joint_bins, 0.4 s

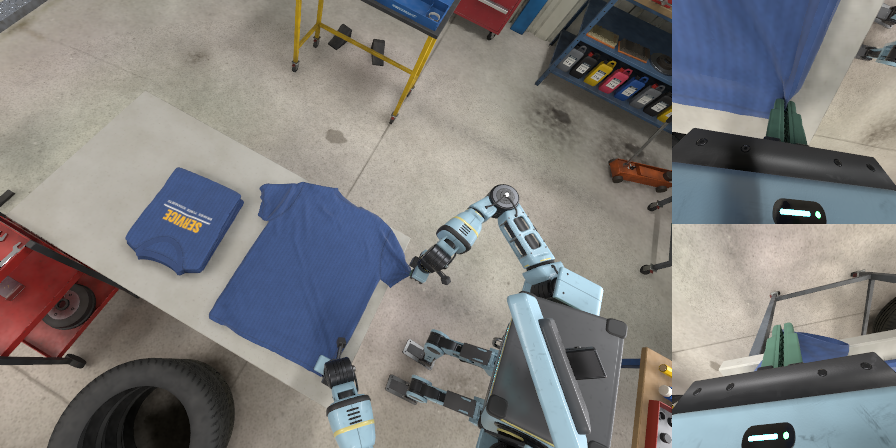R joints 117 48 -100 121 -97 81 74, 423 -196 845, 0 0 -100, 1 100 0, 3. L joints 124 43 -110 93 -86 73 -41, 552 256 844, 1 -1 -100, -100 -2 -1, 3. Torso joints 388. Base. Camera 705 311 2043, 5 -40 -91, -87 -47 15

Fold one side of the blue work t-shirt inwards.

126 135 128 150 122 130 143 1 130 140 127 154 122 128 143 3 128 128 128 128
